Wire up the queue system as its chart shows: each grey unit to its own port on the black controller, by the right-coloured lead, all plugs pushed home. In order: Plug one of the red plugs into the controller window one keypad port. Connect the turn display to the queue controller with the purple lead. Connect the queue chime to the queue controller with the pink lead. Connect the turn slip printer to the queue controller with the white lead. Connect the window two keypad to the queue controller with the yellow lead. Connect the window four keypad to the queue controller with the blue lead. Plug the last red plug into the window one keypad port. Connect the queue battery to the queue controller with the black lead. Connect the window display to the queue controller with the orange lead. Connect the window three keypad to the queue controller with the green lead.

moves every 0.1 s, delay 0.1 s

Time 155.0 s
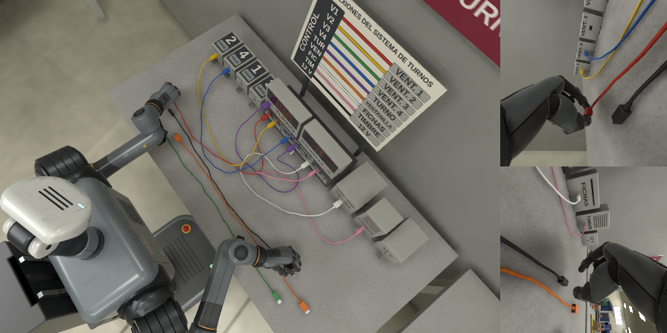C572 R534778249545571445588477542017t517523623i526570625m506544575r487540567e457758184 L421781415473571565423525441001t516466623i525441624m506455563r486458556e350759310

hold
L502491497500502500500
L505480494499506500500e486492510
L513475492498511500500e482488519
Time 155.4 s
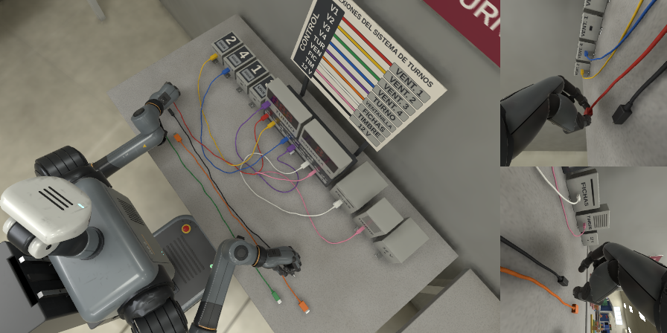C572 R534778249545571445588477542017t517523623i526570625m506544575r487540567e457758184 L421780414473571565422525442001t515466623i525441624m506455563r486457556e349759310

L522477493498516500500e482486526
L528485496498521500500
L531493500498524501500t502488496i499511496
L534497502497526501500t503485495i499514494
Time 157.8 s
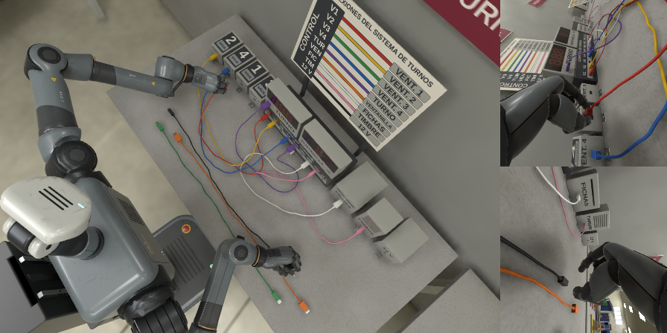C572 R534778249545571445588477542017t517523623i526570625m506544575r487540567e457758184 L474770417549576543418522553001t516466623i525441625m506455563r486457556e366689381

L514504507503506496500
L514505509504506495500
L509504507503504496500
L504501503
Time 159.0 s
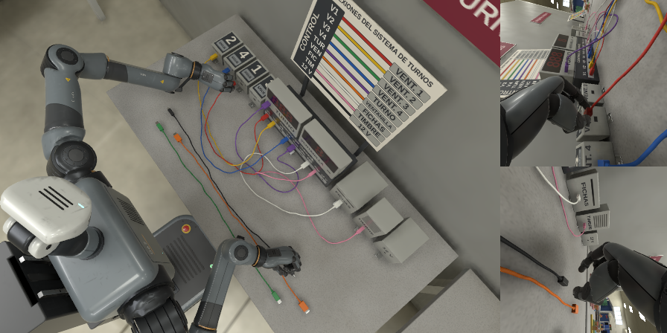C572 R534778249545571445588477542017t517523623i526570625m506544575r487540567e457758184 L481772420557571541425524562001t515465623i525441625m506455563r486457556e371693383

L501514502
L501513502
L502510501
L502506501
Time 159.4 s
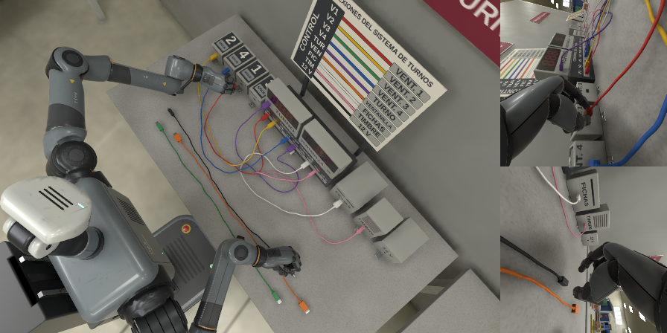C572 R534778249545571445588477542017t517523623i526570625m506544575r487540567e457758184 L481777421557571541425524562001t515465623i525441625m506455563r486457556e373697383

L504503501
L504502501
L503501501
L501500500
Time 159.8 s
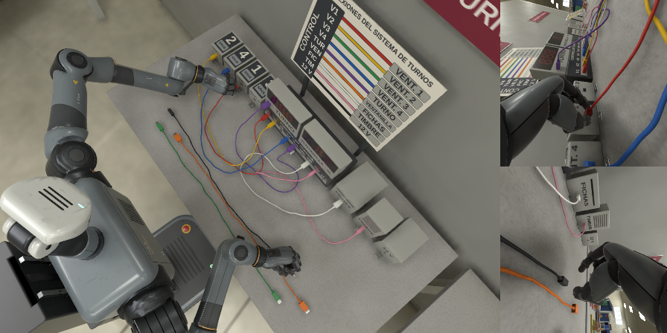C572 R534778249545571445588477542017t517523623i526570625m506544575r487540567e457758184 L482779421557571541425524562001t515465623i525441625m506455563r486457556e375699383

hold
hold
hold
L501500501499500499500
L502501501497500497500
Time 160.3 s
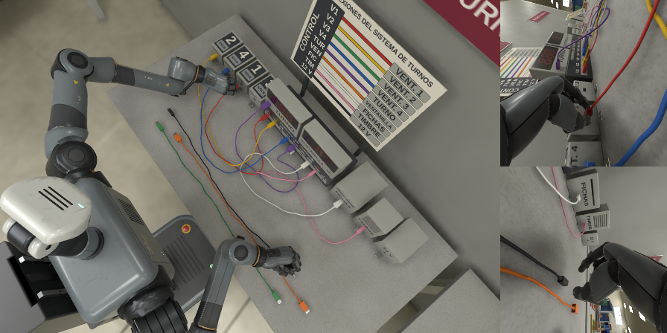C572 R534778249545571445588477542017t517523623i526570625m506544575r487540567e457758184 L483779422557571542425524562001t515465623i525441625m506455563r486457556e375699383

L503502501
L503501500
L503500501
L503499502
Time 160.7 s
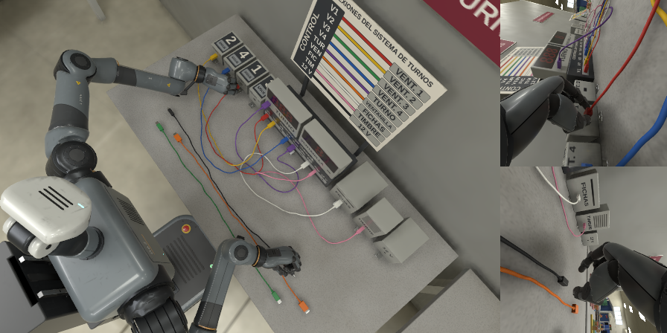C572 R534778249545571445588477542017t517523623i526570625m506544575r487540567e457758184 L484780422559570540426528561001t515465623i525441625m506455563r486457556e377700383

L503500502t501491497
L504500502
L504500503500499500500t501490497i499510496
L504500504t503487496i499513495
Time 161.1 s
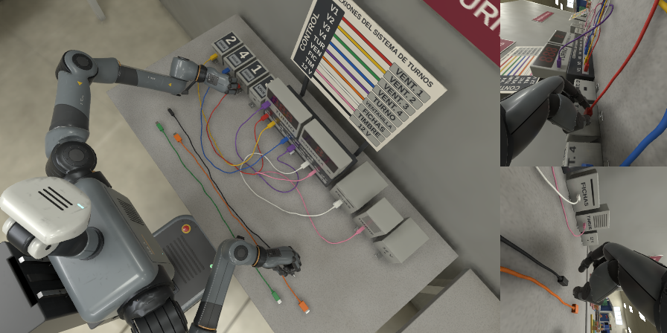C572 R534778249545571445588476542017t517523623i526570625m506544575r487540567e457758184 L485780423559570540426528561001t515465623i525441625m506455563r486457556e378701384

Lt503484495i499514494
Lt504482493i499516493
L502500502t504480492i498518492
Lt505478491i499520491
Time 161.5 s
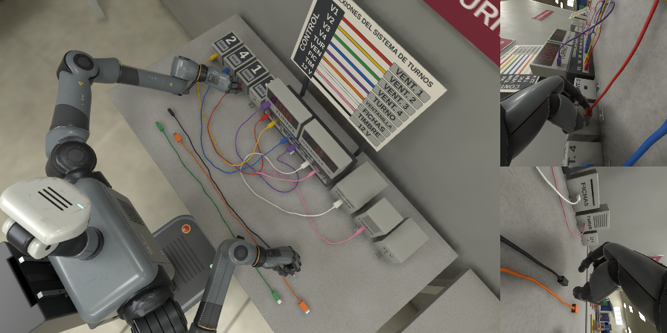C572 R534778249545571445588476542017t517523623i526570625m506544575r487540567e457758184 L485780423559571540425528561000t514465623i525442624m506455563r486457556e378701384

hold
L503501502499498498500
L504501502499497497500
L505501503499497498500
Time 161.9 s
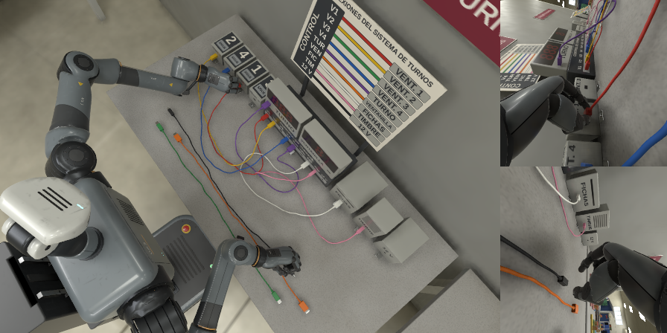C572 R534778249545571445588476542017t517523623i526570625m506544575r487540567e457758184 L485780423559570540425530559000t513464622i525442624m506455563r486457556e378702384

L506501504
L507501506500498500500
R501501501 L508501506
L508501506501499500500
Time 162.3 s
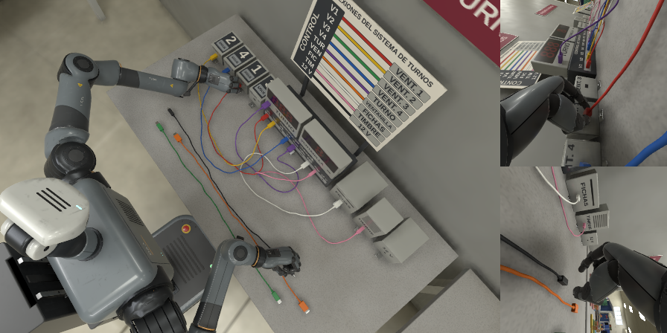C572 R534777249545571446588476542017t517523623i526570625m506544575r487540567e457758184 L486780424558570541423531556000t513465622i524442624m506455563r486457556e378703383

L509502506
R502501501 L509502506501499500500
hold
L506501505500501500500
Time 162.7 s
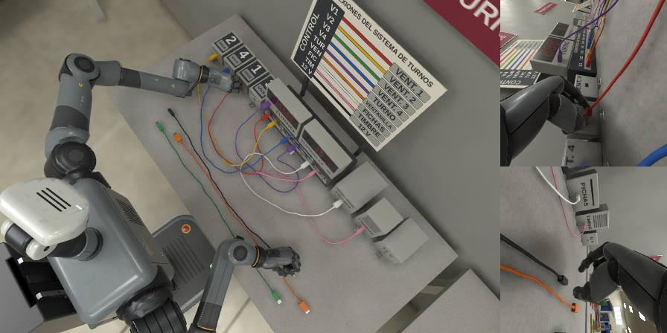C572 R534777249545571446588476542017t517523623i526570625m506544575r487540567e457758184 L487780424558570542423530556000t513465622i524442624m506455563r486457556e379704383

L506500505500502500500
R502501502 L505500505
hold
hold
